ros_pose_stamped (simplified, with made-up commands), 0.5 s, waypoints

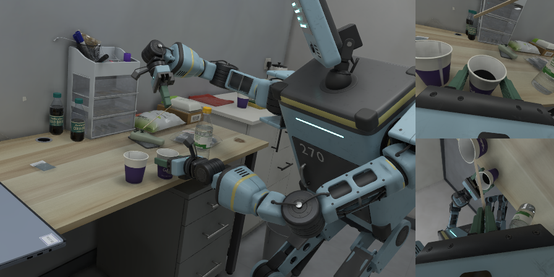R 384 -488 224, 0 68 -73, -25 -71 -66, 5. L 426 -379 63, 16 -97 -18, -99 -16 0, 64. Camera 1060 691 547, -57 -77 -30, -82 55 14
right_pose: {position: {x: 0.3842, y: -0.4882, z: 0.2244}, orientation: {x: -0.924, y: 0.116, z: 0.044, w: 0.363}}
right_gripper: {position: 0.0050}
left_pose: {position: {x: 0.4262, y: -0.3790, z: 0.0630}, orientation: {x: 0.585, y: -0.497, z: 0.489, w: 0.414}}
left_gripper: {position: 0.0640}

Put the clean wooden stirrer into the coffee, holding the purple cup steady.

right_pose: {position: {x: 0.3916, y: -0.4193, z: 0.2449}, orientation: {x: -0.848, y: 0.350, z: 0.184, w: 0.353}}
right_gripper: {position: 0.0000}
left_pose: {position: {x: 0.4262, y: -0.3789, z: 0.0629}, orientation: {x: 0.585, y: -0.497, z: 0.489, w: 0.414}}
left_gripper: {position: 0.0630}
